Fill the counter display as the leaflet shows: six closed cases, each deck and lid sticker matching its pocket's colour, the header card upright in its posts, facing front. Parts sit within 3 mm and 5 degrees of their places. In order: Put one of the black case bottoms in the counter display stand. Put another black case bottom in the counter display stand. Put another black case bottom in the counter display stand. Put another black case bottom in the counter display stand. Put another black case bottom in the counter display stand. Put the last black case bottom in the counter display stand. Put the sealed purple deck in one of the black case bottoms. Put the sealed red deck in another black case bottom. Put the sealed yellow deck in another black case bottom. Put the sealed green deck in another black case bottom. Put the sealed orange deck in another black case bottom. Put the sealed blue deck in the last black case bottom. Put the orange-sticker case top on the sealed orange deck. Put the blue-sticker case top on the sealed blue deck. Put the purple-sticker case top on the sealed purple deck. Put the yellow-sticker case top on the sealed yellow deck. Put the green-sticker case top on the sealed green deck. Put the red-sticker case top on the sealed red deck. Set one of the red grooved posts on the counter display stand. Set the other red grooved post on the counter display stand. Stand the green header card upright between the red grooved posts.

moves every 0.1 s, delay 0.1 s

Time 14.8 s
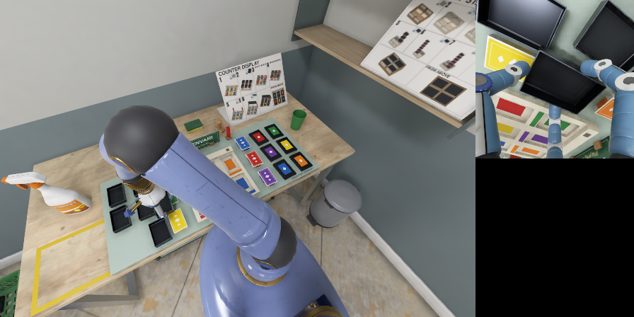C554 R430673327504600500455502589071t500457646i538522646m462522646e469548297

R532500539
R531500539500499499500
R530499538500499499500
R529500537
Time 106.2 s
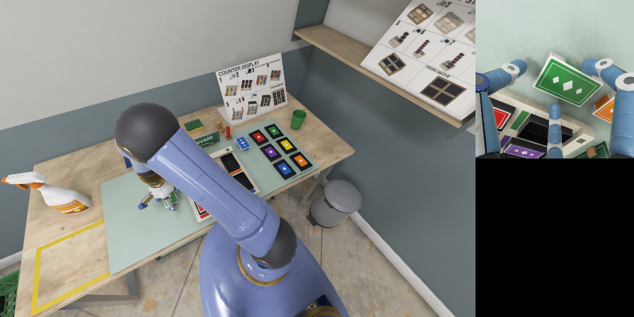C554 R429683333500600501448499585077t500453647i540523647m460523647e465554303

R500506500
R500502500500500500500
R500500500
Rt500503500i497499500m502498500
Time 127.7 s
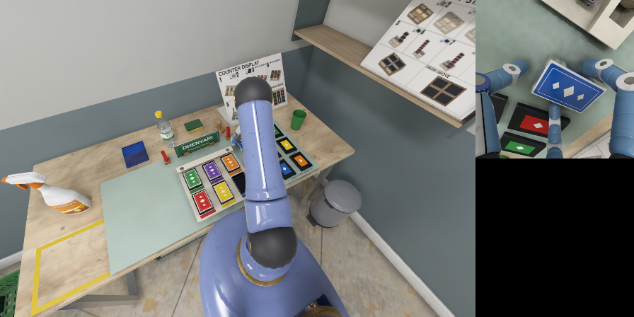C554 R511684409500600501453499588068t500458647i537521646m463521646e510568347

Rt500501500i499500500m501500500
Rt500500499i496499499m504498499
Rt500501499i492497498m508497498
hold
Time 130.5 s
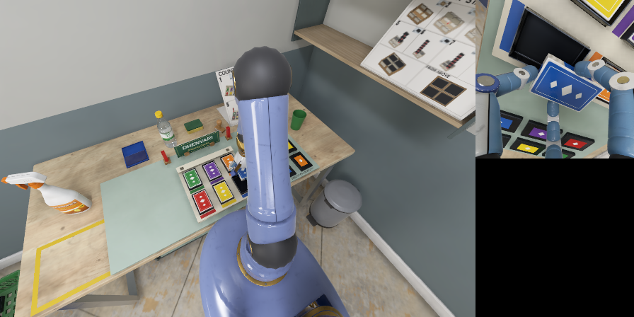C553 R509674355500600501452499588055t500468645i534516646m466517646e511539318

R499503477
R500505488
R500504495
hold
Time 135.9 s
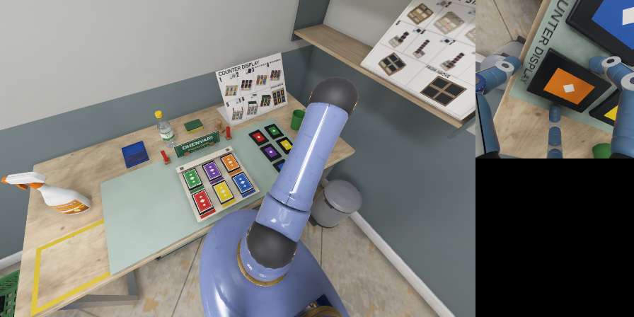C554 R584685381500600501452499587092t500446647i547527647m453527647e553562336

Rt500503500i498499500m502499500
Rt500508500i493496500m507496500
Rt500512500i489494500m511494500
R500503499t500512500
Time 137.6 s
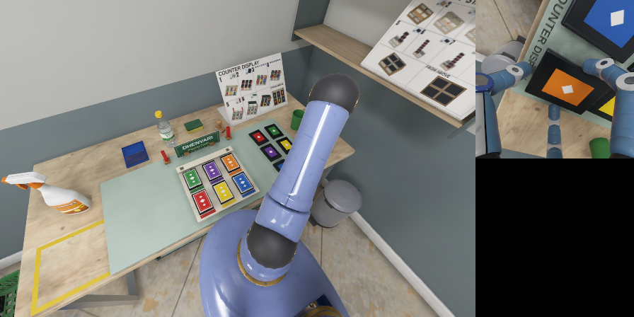C553 R581678381501600501452499588074t500459646i541523647m458523647e549557333

R471487499
R462495497
R456499498499500499500
R453499498
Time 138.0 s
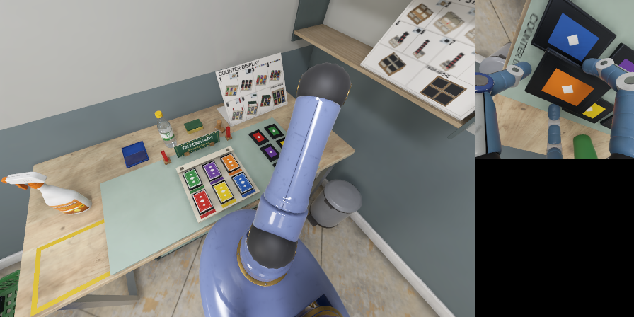C554 R565675380502600501452500588074t500459646i541523647m458523647e540551331

R451500497
R451500498
R451500498499500499500
R451499498
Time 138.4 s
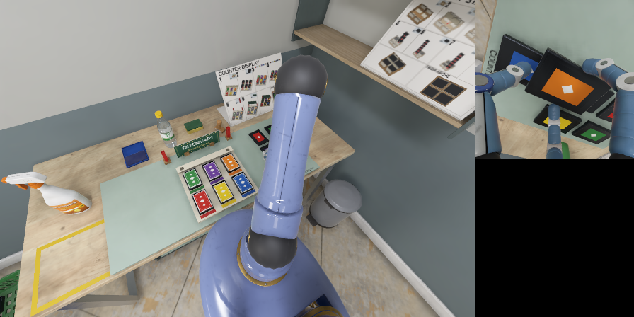C554 R543675379503600501452501588074t500459646i541523647m458523647e527548331

R450500497
R452500498500501500500
R452500498500501499500
R451500498
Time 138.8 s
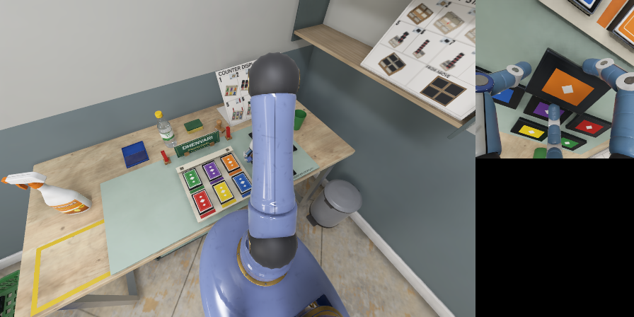C554 R519675378505600501453501588074t500459646i541523647m458523647e514547330

R452500498
R453499498499500500500
R458499498499500499500e472503496
R466501498
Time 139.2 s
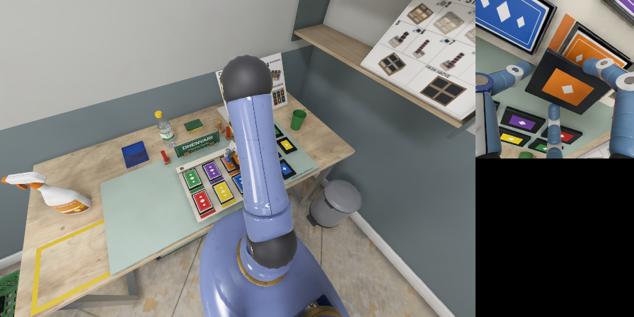C554 R499675378506600500453503588074t500459646i541523647m458523647e502548328

R478503499
R488505500
R495504500
hold
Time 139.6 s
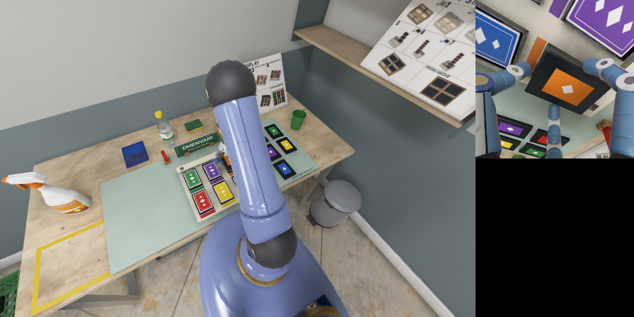C554 R494677377506600500453503588074t500459646i541523647m458523647e498550328

hold
hold
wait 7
R500501500499500499500
R500502500
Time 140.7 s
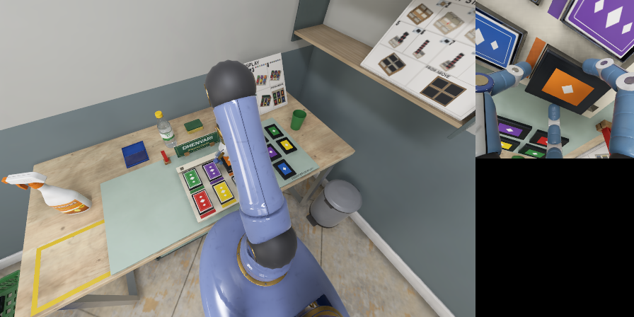C553 R494677377506600500453503588074t500459646i541523647m458523647e497550328

R500502500499499499500
R500502500
R500502500500500500500
hold
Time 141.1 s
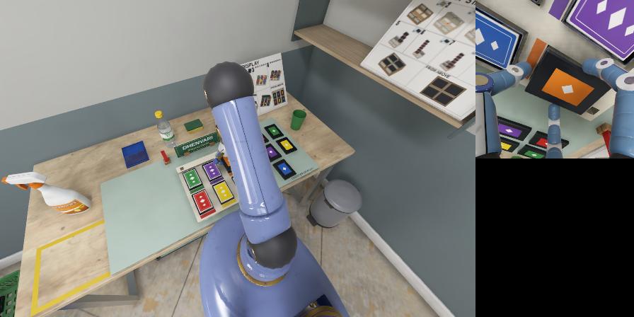C554 R494678377507600499452504588074t500459646i541523647m458523647e497551329

R501501500
R502501499
R503501499
hold
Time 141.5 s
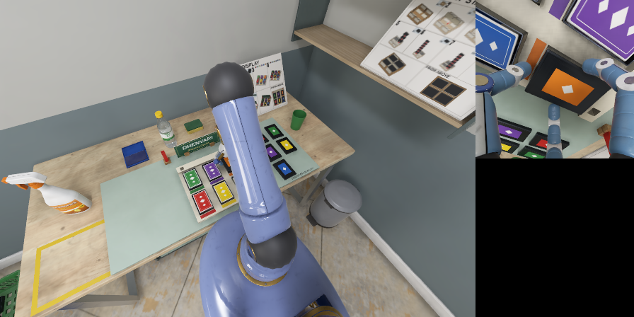C554 R495679377507600499452504588074t500459646i541523647m458523647e497551329

R501501500500500501500
R501501500501500503500
R501501500501500504500
R501502500500500503500
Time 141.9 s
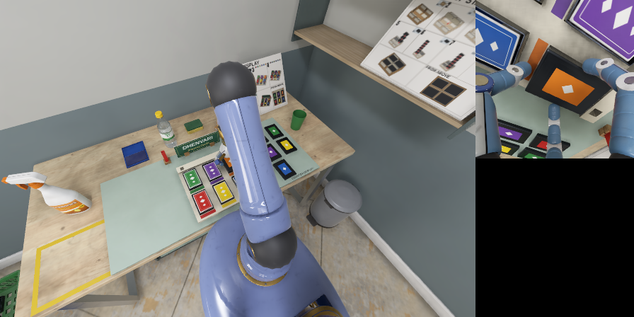C554 R495679377504600500452502588074t500459646i541523647m458523647e500551330

R500503500i497499499
R499502500
Rt500499500
R500500500t500496500i499500500m502500500
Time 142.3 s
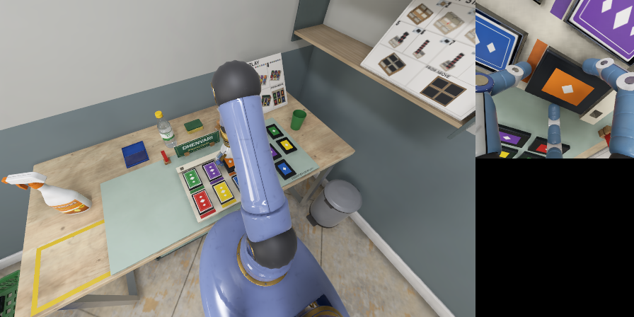C554 R495680377502600499452502588074t500459646i541523646m458523647e500551331

Rt500494500i500501500m501501500
hold
Ri499501500
Rt500497500i500501500m500501500
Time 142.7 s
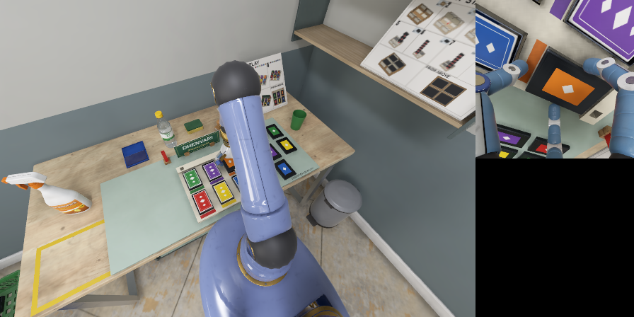C554 R495680377502600499452502588079t500454646i542523646m458524647e500551331

R499499501i500501500
R498498503t500497500i501502500m499502499
R498497503t500497500i502503500m498502499
R499495503i502502500m498501500
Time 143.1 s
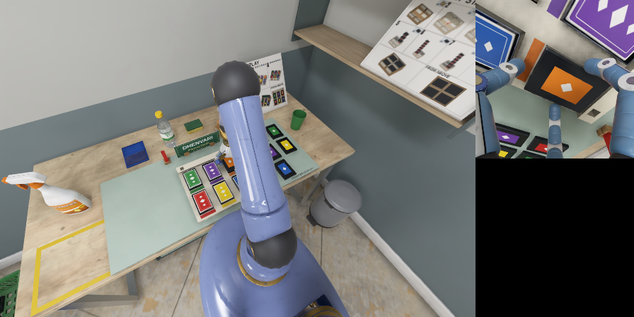C554 R494679378502600499452502588083t500450646i543525646m457525646e500551331

R499493502t500497500i503501500m497501500
R500492501
R500495500m498501500
hold
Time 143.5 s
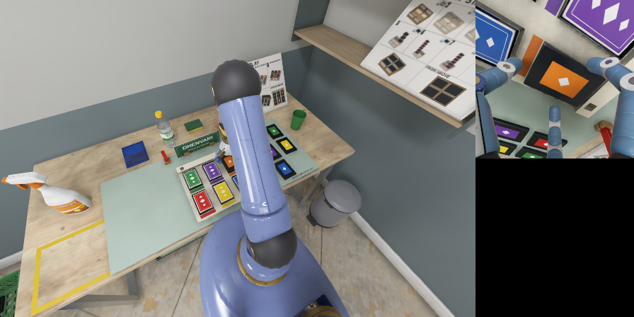C553 R494677379502600499452501588089t500448646i545526646m455526646e500550330

hold
R511500499t500498500i502501500m498501500
R523500497
R535499495501500501500
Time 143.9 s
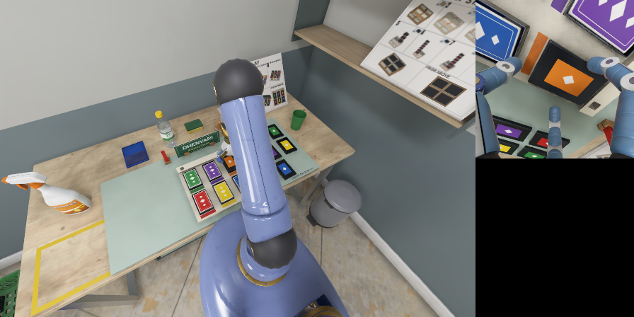C554 R501677378502600500452501588092t500446646i546527647m453527646e503549330

R543499494
R548499493500499500500
R549500493500499500500
R549500494
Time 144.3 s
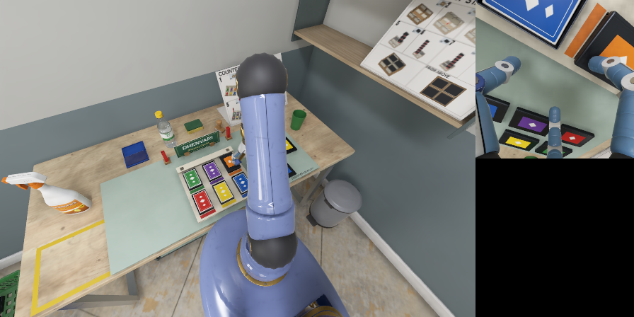C554 R522677375501600500451500587092t500446646i547527646m453527646e515547329

R549500494
R549500494500499500500
R548500493
R548500493501500500500
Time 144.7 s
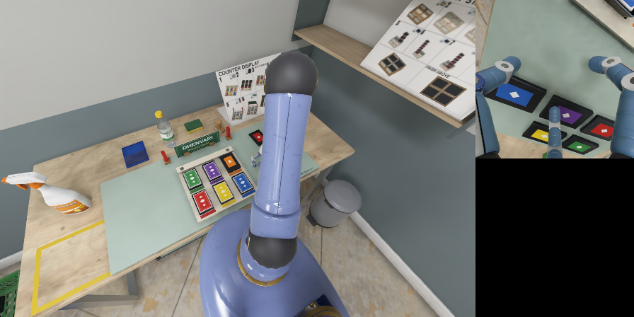C554 R541677372500600500450500587092t500446646i547527646m453527646e528546329

R546500494
R539500495500500500500
R529502496
R518507498
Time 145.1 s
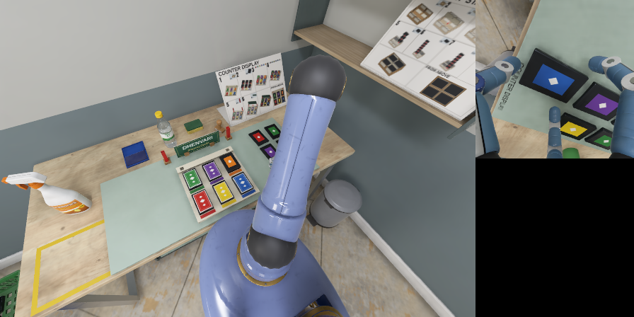C554 R558677370500600501450499587092t500446646i547527646m453527646e539547327

R509510499
R503507500
R501502500
hold
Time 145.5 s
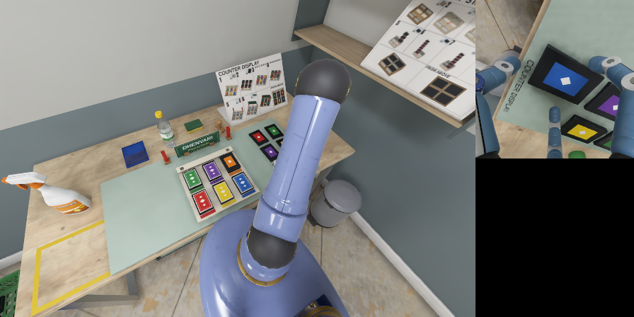C554 R561680370500600501450499587092t500446646i547527646m453527646e541549329

hold
R501507499
R502515499
R502516499
R500512499
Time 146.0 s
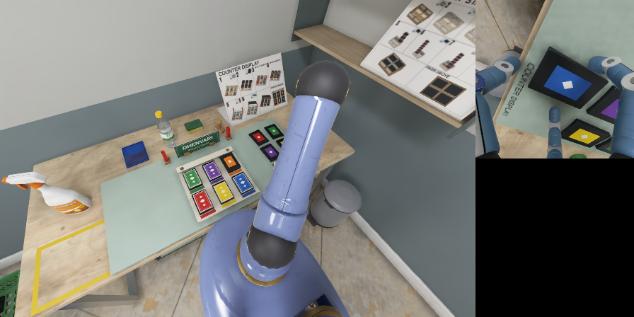C554 R562685369500600500450500587092t500446646i547527646m453527646e542552332

R499506500
Rt500503500i497499500m503498500
Rt500509501i493496501m508496501
Rt500512501i489494501m512494501
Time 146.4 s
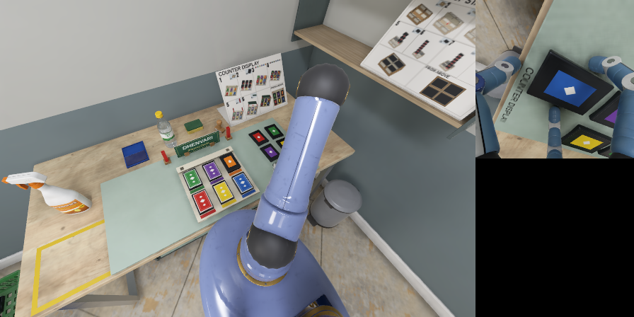C553 R562686369500600501450499587090t500449646i547526646m453526646e543553332

Rt500512500
Rt500512499i489495500
Rt500501500i489495500m511495500
hold
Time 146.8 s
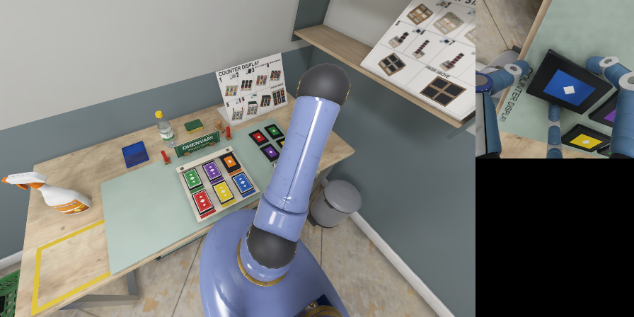C553 R562686369500600502450499587081t500457647i544525647m456525647e543553332

Ri489494500
Rm510495500
Rm511495500
Rt500501499i489495499
hold
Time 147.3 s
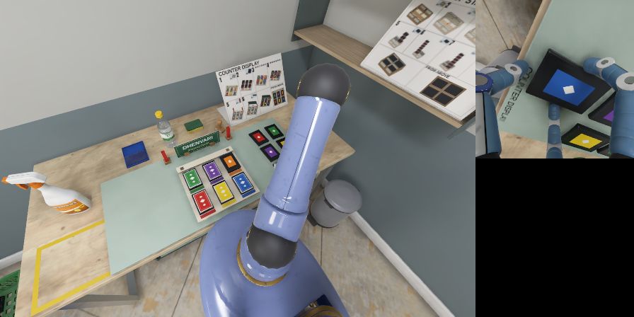C553 R562686370500600502450498587077t500456647i541522647m458523647e543553332

Rt500502499i498500499m502500499
Rt500504499i497500499m504499499
Rm504498499
hold
Rt500503500i497498500
hold
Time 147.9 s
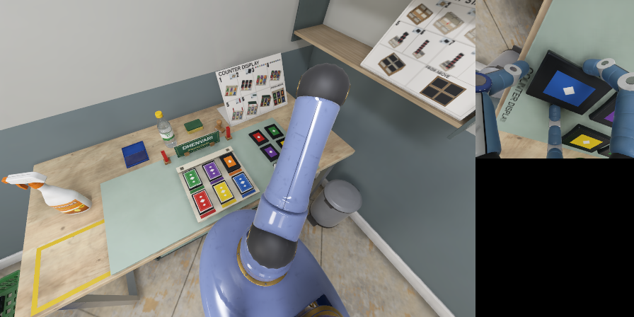C553 R562686369500600502450499587077t500457646i541523646m457525646e543553332

hold
R500501499
R499498499
R498489499
R495479499m504499500
R489478496
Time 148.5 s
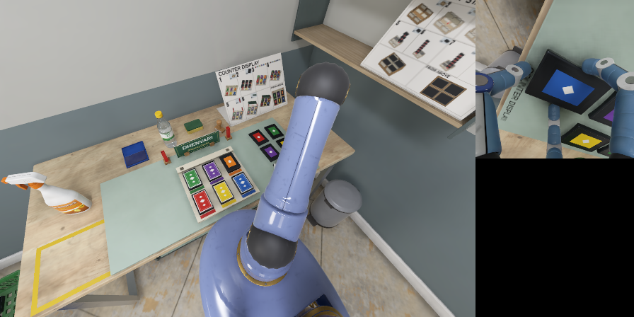C554 R561683369500600501450499587074t500459646i541522646m458523646e541550329

R483480493
R473487490500500499500
R465494487
R458498484499500499500
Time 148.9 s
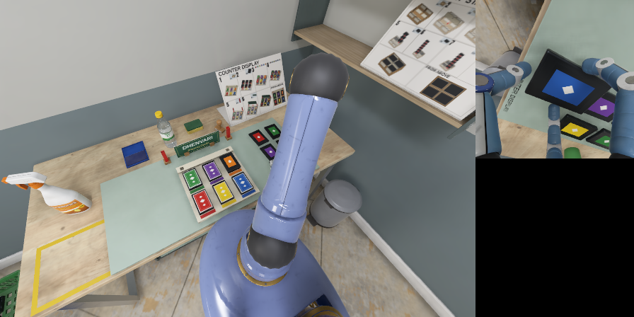C553 R551675366501600502450499587074t500459646i541522646m458523646e532543324

R455499483499501499500
R454500483499501499500
R454500482499500499500
R455500483499500499500
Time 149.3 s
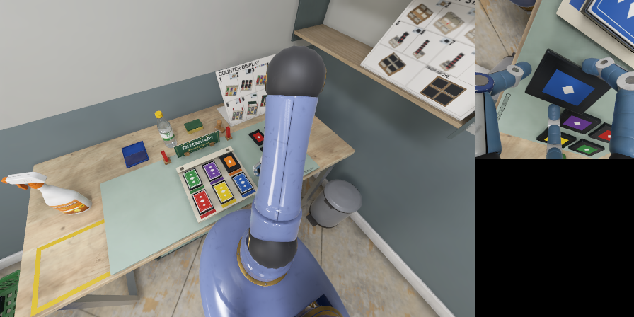C554 R529675357504600501451501587074t500459646i541522646m458523646e519540320

R456500483500501499500
R462500485
R469500488499500500500
R480503492499500500500
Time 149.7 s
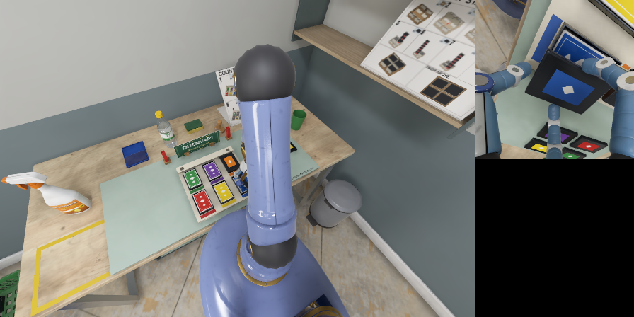C553 R511675351505600501452502588074t500459646i541522646m458523646e508539316

R488505495
hold
R499501500500500500500
hold
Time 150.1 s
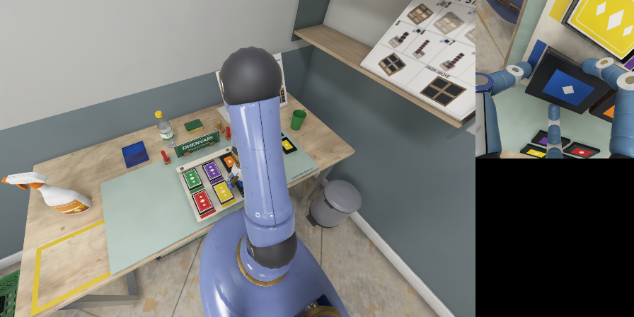C554 R508677349505600501452502588074t500459646i541522646m458523646e506539317

hold
hold
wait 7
R500502500501500500500
R501503500
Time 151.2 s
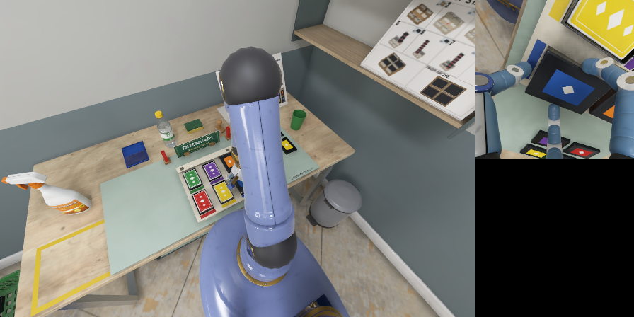C554 R508677350505600501452502588074t500459646i541522646m458523646e506539317

R501503500
R500503500
R500503500
hold
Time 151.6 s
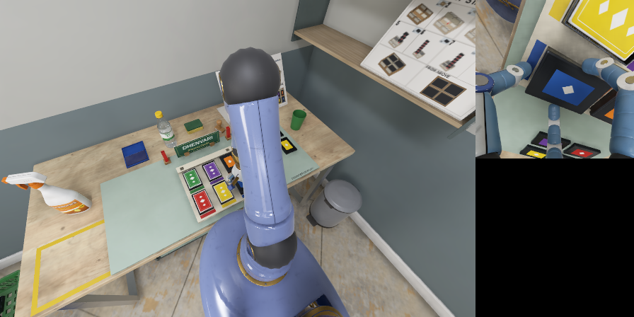C554 R508678350505600501452501588074t500459646i541522646m458523646e506540319

R501501500
R502500500
R502500499
R502501499
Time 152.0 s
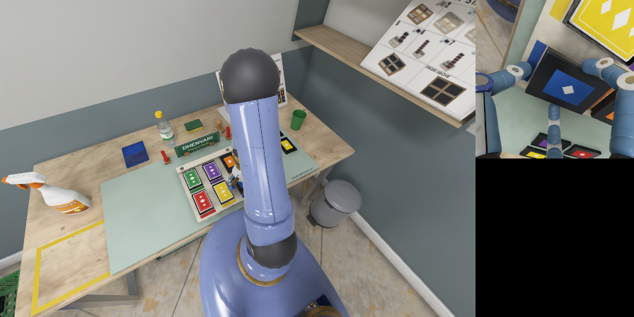C554 R509679350505600501452501588074t500459646i541522646m458523646e506540319

R502501500501500502500
R501501500501500503500
R500501500501500503500
R500502500500500503500
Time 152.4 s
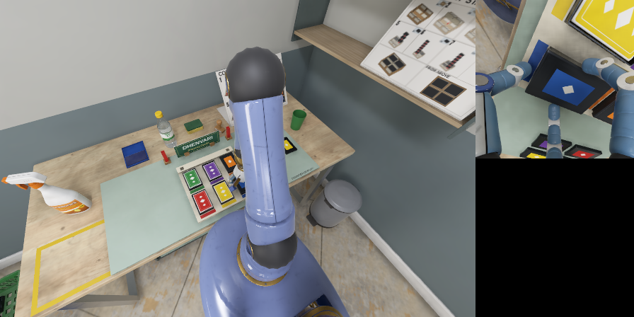C554 R509680349503600502452499588074t500459646i541522646m459523646e509540320

R500503500
R499503500500500501500
Rt500497500i498501500m501500500
Rt500492500i502503500m498502500
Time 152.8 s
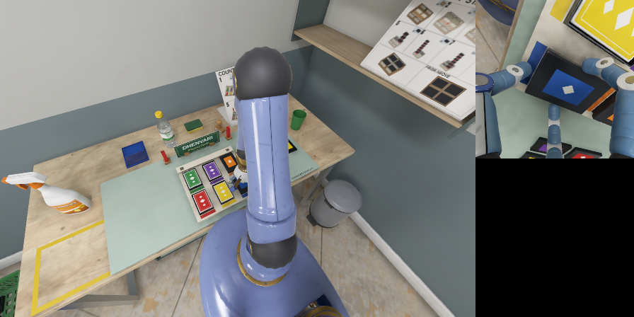C554 R509681349500600502452498588074t500459646i541522646m458523646e511541321

Rt500489500i504504500m496504500
Rt500491500i505504500
hold
Ri502501500
